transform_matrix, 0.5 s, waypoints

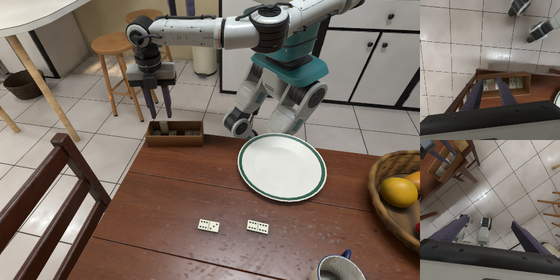R 375 -148 267, 0 0 -100, 0 -100 0, 128. L 590 71 84, 0 0 -100, -85 53 0, 39. Camera 760 665 567, -35 -60 -72, -84 54 -4
right matrix: 1.000 -0.001 0.001 0.375 -0.001 -1.000 0.000 -0.148 0.001 0.000 -1.000 0.267; gripper: 0.128
left matrix: -0.528 -0.850 0.000 0.590 -0.850 0.528 -0.004 0.071 0.003 -0.002 -1.000 0.084; gripper: 0.039

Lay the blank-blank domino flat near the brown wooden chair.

left matrix: -0.526 -0.851 0.000 0.590 -0.851 0.526 -0.002 0.071 0.002 -0.001 -1.000 0.065
